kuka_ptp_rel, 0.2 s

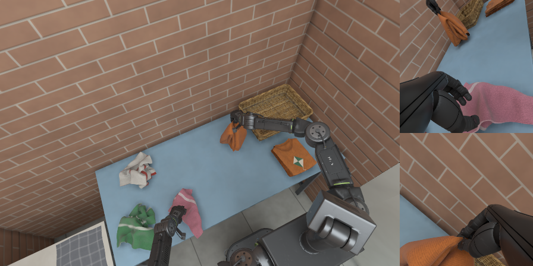R joints 98 22 -113 69 58 -45 69, 719 -112 247, 20 1 -98, 98 0 20, 0, tips 11 34 104, 19 43 106, 2 42 108, -11 38 103, -23 40 92. L joints 59 94 -85 117 102 -33 -35, 390 356 143, 0 1 -100, -70 71 0, 26, tips 13 -20 104, 18 -58 105, 3 -59 105, -11 -59 102, -24 -60 92. Torso joints 779. Base. Camera 97 298 1328, 50 -16 -85, -42 -91 -7

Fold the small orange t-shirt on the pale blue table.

R: PTP_REL {A1 -0.78, A2 0.98, A3 -0.34, A4 2.52, A5 -4.05, A6 -0.05, A7 3.67}
L: PTP_REL {A1 0.00, A2 0.12, A3 0.01, A4 0.22, A5 -0.17, A6 0.05, A7 0.17}
L: GRIP(26.2)
